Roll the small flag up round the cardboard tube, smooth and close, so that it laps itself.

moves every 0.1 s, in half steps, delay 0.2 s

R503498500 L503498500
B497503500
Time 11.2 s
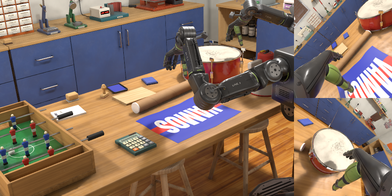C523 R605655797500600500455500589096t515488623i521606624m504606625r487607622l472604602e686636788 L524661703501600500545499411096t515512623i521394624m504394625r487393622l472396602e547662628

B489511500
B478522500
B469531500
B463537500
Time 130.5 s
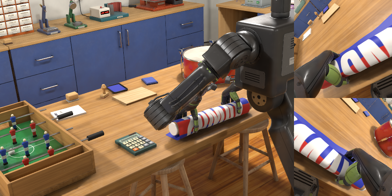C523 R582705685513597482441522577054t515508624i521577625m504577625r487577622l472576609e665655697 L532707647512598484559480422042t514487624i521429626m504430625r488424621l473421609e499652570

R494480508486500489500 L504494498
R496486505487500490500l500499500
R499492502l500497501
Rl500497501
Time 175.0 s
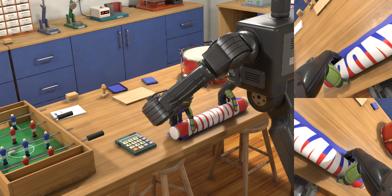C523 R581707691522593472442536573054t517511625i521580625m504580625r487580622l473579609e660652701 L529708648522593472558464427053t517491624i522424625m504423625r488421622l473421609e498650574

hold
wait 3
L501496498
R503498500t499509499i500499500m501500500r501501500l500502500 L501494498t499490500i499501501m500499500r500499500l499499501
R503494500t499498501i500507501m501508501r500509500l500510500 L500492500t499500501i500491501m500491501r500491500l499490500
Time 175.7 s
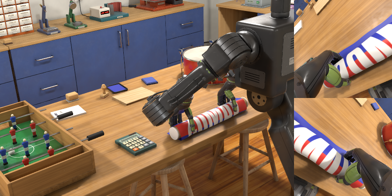C523 R581707691522593472441536573054t517511625i521580625m503580625r487580622l473579609e660652701 L529709648522593472558464427053t516491624i521424625m504423625r487421622l473421609e498650575

R503492500t498489500i500514500m500514500r500514500l500516498 L500492500t499510500i500483500m500484500r500485500l500487499
R502490497503500502500t499485500i500513500m500513500r500513499l500512498 L501490498505500504500t499514499i500484499m500485499r500486500l500487497
R501488496508500506500t499489499 L502490497509500507500i500487499m500491499
R502490497514502511500t500496499r500503500l500503499 L504490495513502510500t500504500i500495500m500496500l500496498
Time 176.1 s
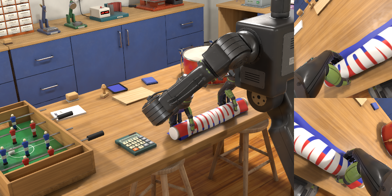C523 R581707691523593472442536573065t516508625i521588626m504588626r487589622l473590609e660652701 L529708648522593471558464427063t515492625i521415626m504414626r487412622l472411609e498650575

R501492498519504515500 L504490495517504514500i500499500l500499500
R502494497524504518500 L505494494524502518500i500501500
R504498495527502521500e527504488 L505498494527500521500i500501500l499500500
R505498494528500522500 L505500494527500524500
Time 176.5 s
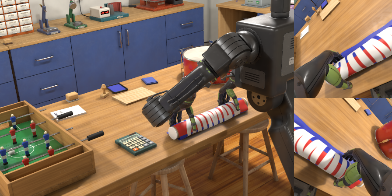C523 R581705691515597481440524577083t515498624i521596626m504596625r487597622l473596606e663652700 L529706648515597481560476423084t515502624i521403625m504404625r487404622l473403606e498650571

R505500494528500522500 L506500495530500523500l500499500
R505500494528500522500 L506500495530500523500
R504498495528500522500 L504498495528502522500
R502496497527500521500 L502496497525502520500
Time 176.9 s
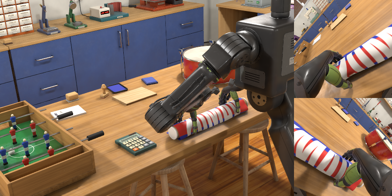C523 R581705691499600502439497579083t515498624i521596626m504596625r487597622l473597606e669654696 L529706648498600502562503421083t515502625i521404625m504404625r487404622l472403606e501653564

R502496497522500517500 L502496497522500517500e511506483
R502496497517500514500 L501496498517500514500
R501496498511500511500 L501496498513500510500
hold
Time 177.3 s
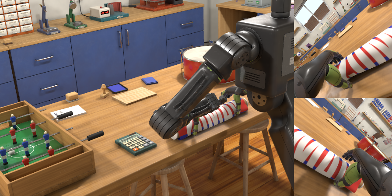C523 R581704691484596522441473576083t515498624i521596626m504596625r487597622l473597606e674657691 L529706648483596521559527424083t515502625i521404625m504404625r487404622l473404607e504655559

R500500500502500501500 L501500498502500501500
hold
hold
R495492509 L491492511
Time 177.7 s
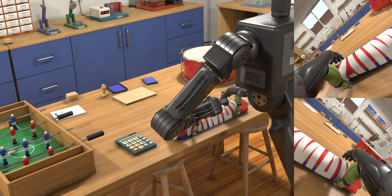C523 R581704691479594527442466574083t515498624i521596626m504596625r487597622l473597606e675657690 L529705648479594527558534426083t515502625i521404625m504404625r487404622l473404607e505655558

R488484519 L484484521502500501500
R485480519 L483480522
R486476517e485492516 L485478519
R486476517 L486476517
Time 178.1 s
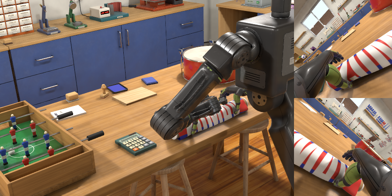C523 R579703693479594527442466574083t515498624i521596626m504596625r487597622l473597606e674657691 L527704650479594527558534426083t515502625i521404625m504404625r487404622l473404607e504655559

R486478517 L486476517
R486480517 L485476519
R486480517 L487480520
R485482519 L487480520
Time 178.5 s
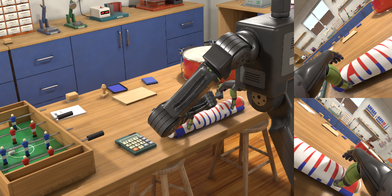C523 R576698697479594527442466574083t515498624i521596626m504596625r487597622l473597606e672655694 L524699655479594527558534426083t515502625i521404625m504404625r487404622l473404607e502654561

R484484521 L484482521e488490519
R484486521 L483484522
R485484519 L484484521
R489482514 L488480516
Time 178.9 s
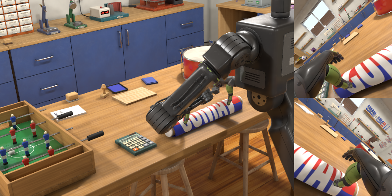C523 R572695702479594527442466574083t515498624i521596626m504596625r487597622l473597606e669654696 L520695660479594527557535426083t515502625i521404625m504404625r487404622l473404607e500652565

R493480509 L493478509
R496484505 L496486505
L500494500
hold
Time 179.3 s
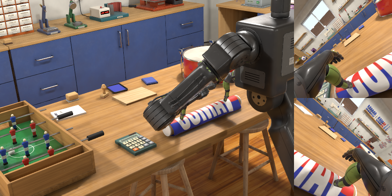C523 R570691705479594527442466574083t515498624i521596626m504596625r487597622l473597606e667653698 L517692663479594527557535426083t515502625i521404625m504404625r487404622l473404607e499651567

hold
hold
hold
hold
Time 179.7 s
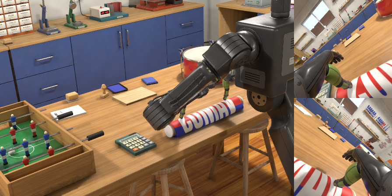C523 R569691706479594527442466574083t515498624i521596626m504596625r487597622l473597606e667653698 L517691664479594527557535426083t515502625i521404625m504404625r487404622l473404607e499651567

R512506484 L512504484
R523512470e513504490 L526512467
R533520457503500500500e519508485 L536522454
R537532453e523512477 L537534453
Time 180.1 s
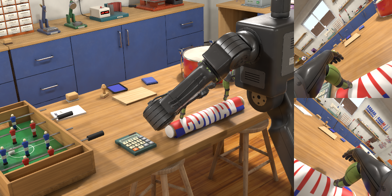C523 R570691705479594527442466575083t515498624i521596626m504596625r487597622l473597606e668653698 L518692663479594527557534426083t515502625i521404625m504404625r487404622l473404607e499651566

R526546470e517514478 L525552468
R506552492e505512484 L505560494
R491534511e494506495 L490538513
R483510522e488500506 L483512522
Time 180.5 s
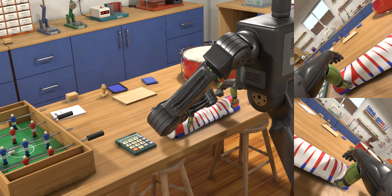C523 R577698696479594528442465574083t515498624i521596626m504596625r487597622l473597606e672655693 L525699654479594527558534426083t515502625i521404625m504404625r487404622l473405607e502654561

R483490522 L483490522
R486478517 L485478519
R488476516 L486472517500500500500
R486476517 L488474516
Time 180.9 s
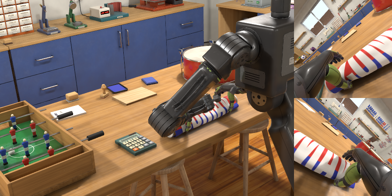C523 R574702700479594528442466574083t515498624i521596626m504596625r487597622l473597606e670656694 L522704658479594527558534426083t515502625i521404625m504404625r487404622l473405607e503655563

R487478520 L485476519
R485480519 L484478521
R485482519 L484480521e488490519
R485482519 L484482521e488488519
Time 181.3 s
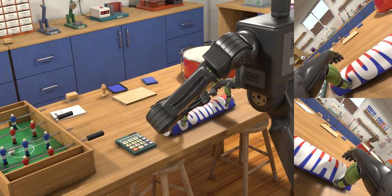C523 R571698704479594528442466574083t515498624i521596626m504596625r487597622l473597606e668655696 L518699662479594527558534426083t515502625i521404625m504404625r487404622l473405607e501653566

R486484522 L484482521
R484484521 L484482521
R488480516 L486480517
R491478511 L490478513
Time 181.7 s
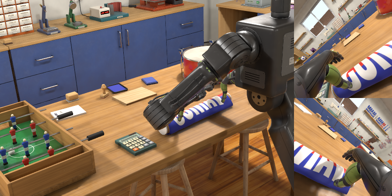C523 R567694709480594528442466574083t515498624i521596626m504596625r487597622l473597606e665653698 L514695667479594527557534426083t515502625i521404625m504404625r487404622l473405607e499651569

R496486505
L500494500
hold
hold
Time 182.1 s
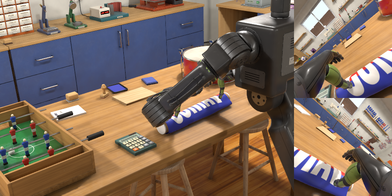C523 R565691712479594528442466574083t515498624i521596626m504596625r487597622l473597606e664652700 L512692670479594527557534426083t515502625i521404625m504404625r487404622l473405607e498650571

R501498498
hold
R501498498498500499500 L501498498498498499500
R500500497492498494500 L504502495492498494500
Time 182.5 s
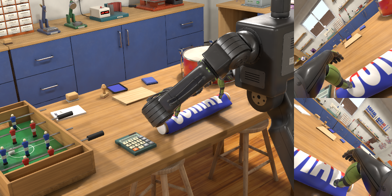C523 R565691712479594528442466574083t515498624i521596626m504596625r487597622l473597606e664652700 L512692670479594527557534426083t515502625i521404625m504404625r487404622l473405607e498650571

R498504499484496488500e485486516 L506504492485496486500
R497510498479496484500 L507508491479494481500
R497512498478496480500 L509510489476494479500
R497512498476494479500 L508512486474494478500
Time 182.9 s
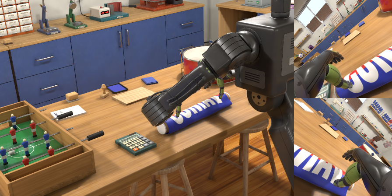C523 R565692711485597519439476576083t515498624i521596626m504596625r487597622l473597606e662651701 L513693668485597519561524425083t515502625i521404625m504404625r487404622l473405607e497649572

R497512498475494480500 L508512486474494478500e493488522
R495516496475494480500 L507514488475496480500
R497518498476494482500 L506516492479496484500
R498522499484496488500 L505524494487496487500
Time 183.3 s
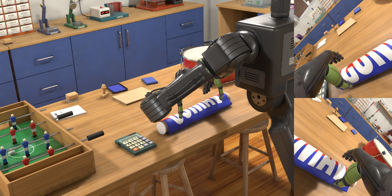C523 R564696710500600500434500575083t515498624i521596626m504596625r487597622l473597606e657648705 L515696665501600499566499425083t515502625i521404625m504404625r487404622l473405607e496648577

R498526499492500494500 L501528496493498492500
R501530498496500495500 L501532498495500496500
R501530498496500495500 L500532500495500496500
R500528500497500498500e491502498 L500530500497500498500
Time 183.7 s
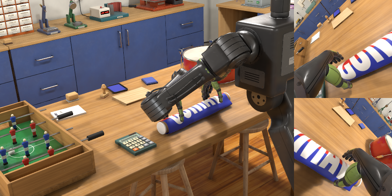C523 R564701710509599490433514573083t515498624i521596626m504596625r487597622l473597606e653648705 L516702664509599490567486427083t515502625i521404625m504404625r487404622l473405607e497648579

R500526500497500498500 L500526500497500498500
R502514501 L500516500
R501504498
hold
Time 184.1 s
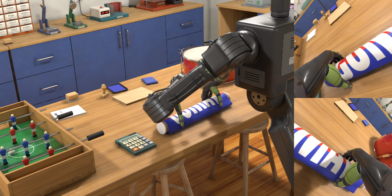C523 R564708710512598487434518573083t515498624i521596626m504596625r487597622l473597606e651649705 L516709664512598487567482428083t515502625i521404625m504404625r487404622l473405607e498650580

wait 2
Rt500507500i500497499m500495500r500496500l500498501 L501498498t500496500i500505500m500505500r500503500l500505502
Rt500514500i500490499m500488500r500489500l500491503 Lt500489500i500512500m500512500r500511500l500512502
Rt500514500i500489500m500488500r500489500l500491503 Lt500489500i500512500m500512500l500512502
Rt500513500i500487500m500488500r500489500l500491502 Lt500490500i500512500m500512500r500511499l499512500
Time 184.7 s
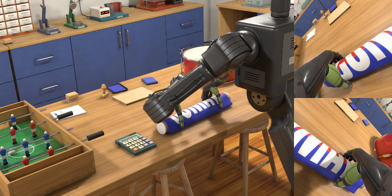C523 R564708710512598487434517573080t515499624i521595626m504595625r487596622l473597606e651649704 L516709664512598487567482428081t515501625i521405625m504405625r487405622l473406607e499651580

Rt500501500i500495500m500496500l500493500 Lt500490500i500511500m500511500r500511500l499504500
Rt500504500i500498500m500499500r500494500l500493500 Lt500491500i500505500m500505500r500505500l500504500
Rt500510500i500496500m500498500r500495500l500495500 Lt500502500i500501500r500506500l500505500
Rt501514499i500495500 Lt500497500i500502500r500507500l500505500
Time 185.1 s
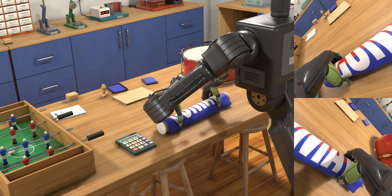C523 R564708710512598487434517573056t515511624i521582625m504582625r487583622l473584609e651649704 L516709664512598487567482428054t515490625i521421626m504421625r487420622l472420609e499651580

Ri500495500m500497500r500495500l500498500 Lt500491499i500505499m500502499
Rt501514499i500495500r500498499 Lt500486499i500506499m500503499
Rl500497500 Lr500503499l500503500
Rm500497499 Lt500486499i500505499m500503500l500504500
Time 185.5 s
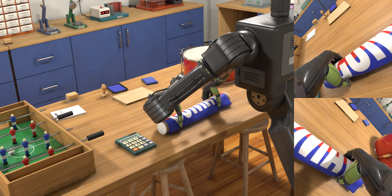C523 R564708710512598487433517573055t515511624i521581625m504581626r487582622l473581609e651649704 L516709664512598487567483428055t515493625i521424625m504423625r487423622l472423609e499651580

Rr500498500 Ll500501500
Ri500494499 Lr500502499l500502500
Lt500485499i500506499
Lm500503499l500502500
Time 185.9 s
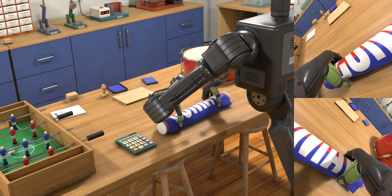C523 R564708710512598487433518572055t515511624i521581626m504581625r487582622l473580609e651649704 L516709664511598487567483427053t515492624i521424625m504424625r487423622l472422609e499651580

Lr500502500
hold
hold
hold
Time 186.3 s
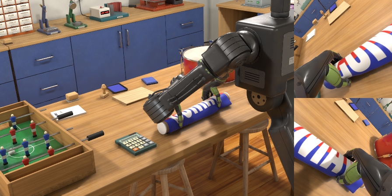C523 R564708710512598487433518573055t515511624i521581625m504581625r487582622l473580609e651649704 L516709664511598487567483427053t515492624i521424625m504424625r487422622l472422609e499651580

hold
R503498500 L500498497
R504498501 L498496496
R505500504
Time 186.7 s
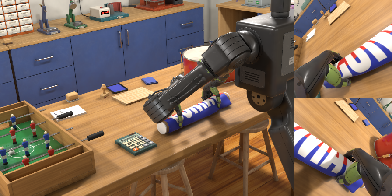C523 R564708710512598487433517573055t515511624i521580625m504581625r487582622l473580609e651649704 L516709664512598487567483427053t515492624i521425625m504424625r487423622l472422609e499651580

R505500504 L496498495
Li499506500
Lm500503500
hold
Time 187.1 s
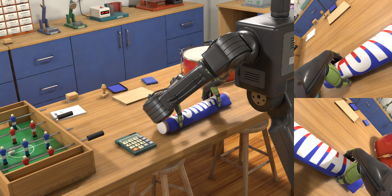C523 R564708710512598487433517572055t516511625i522580625m504581625r487582622l473580609e651649704 L516709664512598487566483427053t516492624i522424625m504424625r487423622l473422609e498650580

Li500507499
Lt500485499m500504499
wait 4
R504494501 L500494497
R504488501 L500488497
R506486499 L500484497500500500500
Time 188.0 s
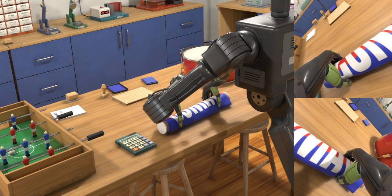C523 R564708710512598487433518572055t516511625i522580625m504581625r487582622l473580609e651649704 L516709664512598487566483427052t517492624i521425625m504424625r487423622l473422609e498650580

R508484496 L502484494
R512486491500504500500 L503488490500502500500
R514490485500506500500 L505492487
R518496481 L507496485499502502500
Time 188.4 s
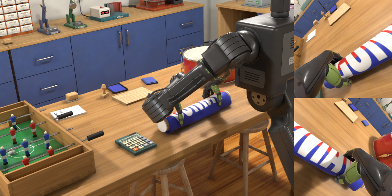C523 R565705709512598487434517573055t516511625i522580625m504581625r487582622l473580609e652648705 L516706663512598487566482427052t517492624i521425625m504424625r487423622l473422609e498650579

R519498482500506497500 L508498486497504500500
R519500482498506499500 L508500486498504499500
R519502482498506499500 L507504485498504499500
R518504481 L507506485497502498500
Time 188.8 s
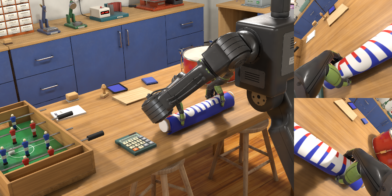C523 R568705705512598486436518575055t516511625i522580625m504581625r487582622l473580609e654649704 L518705661512598486563482425053t517492624i521425625m504424625r487423622l473422609e497649578

R515504484500504497500 L507506485497502498500
R514504485497504498500 L507504488
R513504487497504498500 L506504489497502500500
R510502490 L503502492
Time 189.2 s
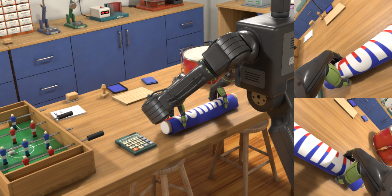C523 R571706701512598485438520576055t516511625i522581625m504581625r487582622l473580609e656650703 L520707658513598484561480423052t517492624i521425625m504425625r487423622l473422609e497649576

R508500493500502500500 L502500494500500500500
L501500496500500500500
hold
hold
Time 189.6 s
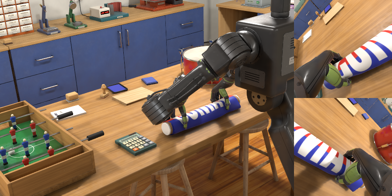C523 R573707699513598483440521577055t516511625i521581625m504581625r487582622l473580609e657651702 L521708657513598484560479423053t517492624i521425625m504425625r487423622l473422609e498650575

hold
hold
hold
hold
hold
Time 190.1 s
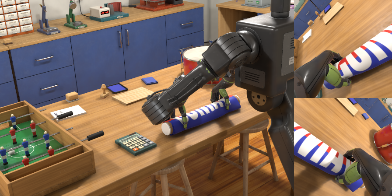C523 R573707699513598483440521577055t516511625i521581625m504581625r487582622l473580609e658651702 L521708657513598483560479423053t517492624i521425625m504424625r487423622l473422609e498650575

R504498498508502503500 L502498494506500505500
R508498493514502508500 L505498491514500511500
R511498489517502514500 L508498486519498515500e501502476
R513498487521502516500e526506490 L508498483519498518500e504504472
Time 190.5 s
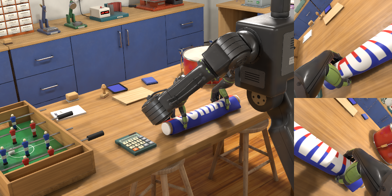C523 R573707699511598485440519577055t516511625i521581625m504581625r487582622l473580609e658651702 L521708657512598485560481422052t517492624i521425625m504425625r487423622l473422609e498650574

R513500487522500517500 L509498485521500519500
R511500489522500517500 L508500486521500516500
R509500489517502514500 L507502488517500514500
R507500491513502510500 L506502489513498510500
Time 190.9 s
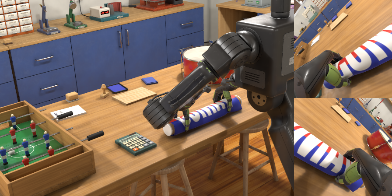C523 R575707697500600500438500579055t516511625i521581625m504581625r487582622l473580609e663653699 L522707655500600500561500421052t517492624i521425625m504425625r487423622l473422609e499651569

R504500495508502506500 L505500494508498506500
R502500497505500504500 L504500498505500504500
L504500498503500502500t499485499
hold
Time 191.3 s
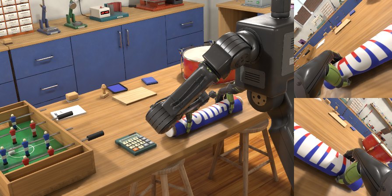C523 R575707695492599510439487578055t516511625i521581625m504581625r487582622l473580609e667655696 L523708654492599510561512422051t517492624i521425625m504425625r487423622l473422609e501653564

hold
hold
hold
hold
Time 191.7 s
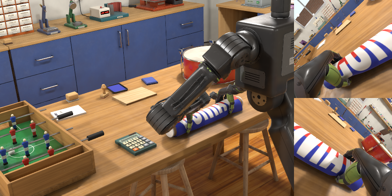C523 R576707695492599511439486578055t516511625i521581625m504581625r487582622l473580609e667655696 L523708654491599511561514422051t517491624i521425625m504425625r487423622l472422609e501653564

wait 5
Ri500495500 Ll500502501
Rt499507500i500500501m500502500r500503500l500503500 Lt499492500i500499500m500497500r501496500l500496501
R500500500t499495501i500509501m500509501r500510500l499511499 Lt498503501i500487501m500486501r500487500l500487499
Rt499487500i500514500m500513500r500513500l500514498 Lt498511500i500481500m500481500r500483500l500485498
Rt499485499i500512499m500511500 Lt499514500i500483499m500485500r500486500
Rt500491499 Lt500508499i500491499
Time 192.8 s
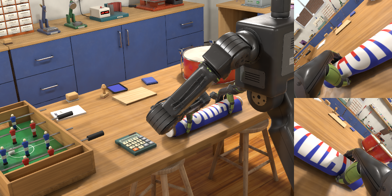C523 R576708695492599511439486578059t516511625i521584626m504585625r487586622l473585609e667655696 L524708654491599511561514422055t516490625i521420626m504419626r487418622l472416609e501653564

Rl500503499 Li500498500l500497499
hold
Rt500501500
hold
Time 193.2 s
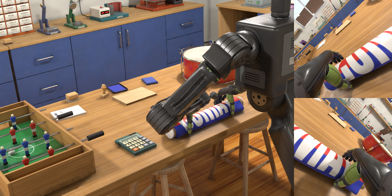C523 R575708696492599511439486578084t515497624i521596625m504596626r487596622l473596607e667655696 L524708654491599511561514422083t515502624i521404625m504405626r487404622l472405607e501653564

hold
R501496498
L501496498
R501494498 L501494498
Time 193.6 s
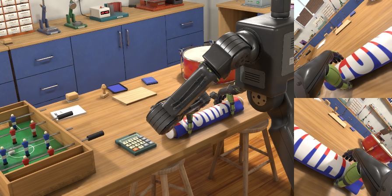C523 R575708696492599511439486578083t515498624i521596625m504596626r487596622l473597606e667655696 L524708654491599511561514422083t515502624i521404626m504405626r487404622l472403606e501653564

R501492498 L500492500
R501490498 L501490498
R501488498 L501488498
R501488498 L501488498
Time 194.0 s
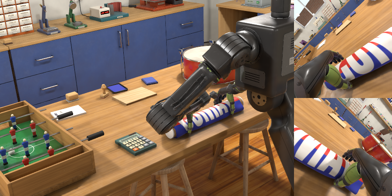C523 R575707695492599511439486578083t515498624i521596625m504596625r487596622l473597606e667655696 L523707654491599511561514422083t515502624i521405626m504405626r487404622l472403606e501653564

R501488498 L501488498
hold
hold
hold
